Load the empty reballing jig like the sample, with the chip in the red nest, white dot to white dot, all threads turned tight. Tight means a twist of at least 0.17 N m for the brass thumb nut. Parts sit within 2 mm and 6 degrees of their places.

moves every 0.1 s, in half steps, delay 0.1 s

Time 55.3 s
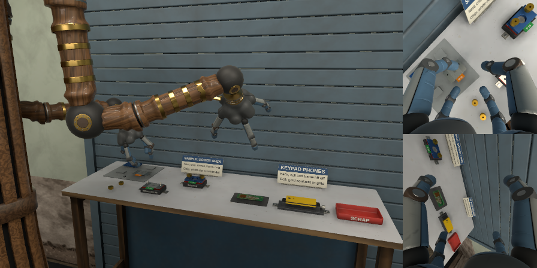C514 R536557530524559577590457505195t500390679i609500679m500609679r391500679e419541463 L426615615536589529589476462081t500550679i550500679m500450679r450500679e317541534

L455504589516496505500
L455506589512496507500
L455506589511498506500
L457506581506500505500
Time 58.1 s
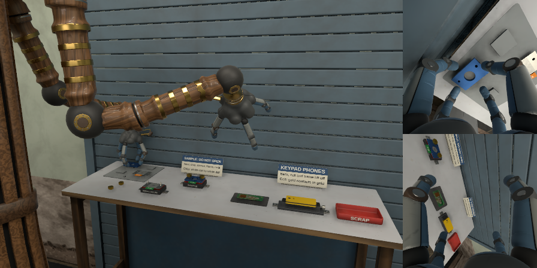C514 R536557531524559577590457505195t500390679i609500679m500609679r391500679e419541463 L406637658500600500593500465081t500550679i550500679m500450679r450500679e349534576

L498500499
hold
hold
Li497500500m500502500r502500500
Li495500500m500505500r504500500
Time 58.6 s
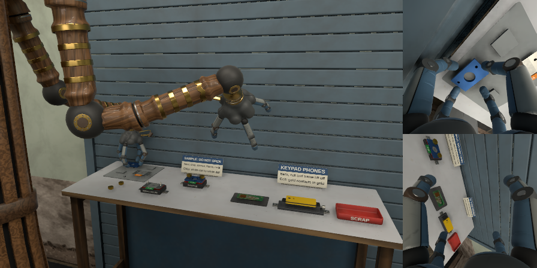C514 R536557531524559577590457505195t500390679i609500679m500609679r391500679e419541463 L406637658500600500593500464081t500550679i549500679m500450679r450500679e349534576

hold
Li495500500m500499500r504500500
Li495500500m500499500r504500500
Li495500500r504500500
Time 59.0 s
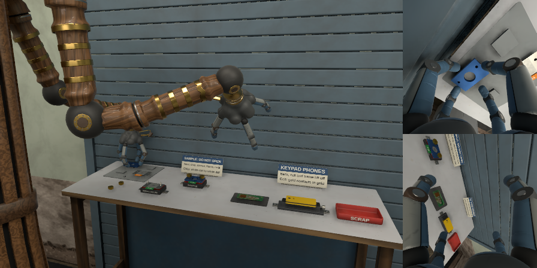C514 R536557531524559577590457505195t500390679i609500679m500609679r391500679e419541463 L406637658500600500593500465080t500550679i543500679m500451679r455500679e349534576

Li495500500r504500500
Li495500500r504500500
Li495500500r504500500
Li495500500r504500500
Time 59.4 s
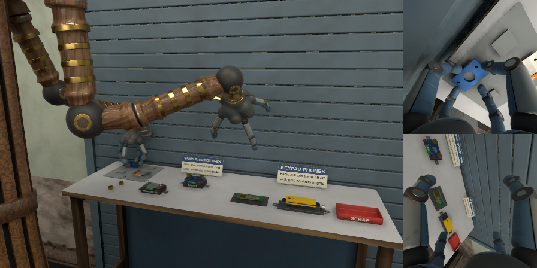C514 R536557531524559577590457505195t500390679i609500679m500609679r391500679e419541463 L406637658500600500593500465080t500550679i537500679m500451679r460500679e349534576

Li495500500r504500500
Li495500500r504500500
Li499500500r504500500
Lr504500500
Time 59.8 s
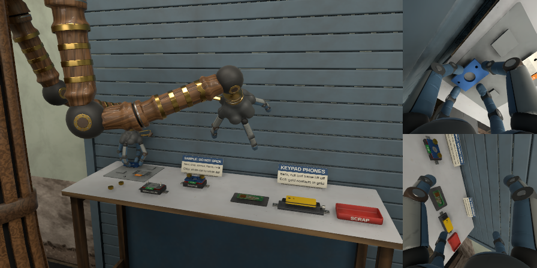C514 R536557531524559577590457505195t500390679i609500679m500609679r391500679e419541463 L406637658500600500593500465080t500550679i534500679m500451679r464500679e349534576

Lr504500500
Li500500499r504500500
Lr504500500
Lr505500500
Lt500498499i497500499m500503499r502500499
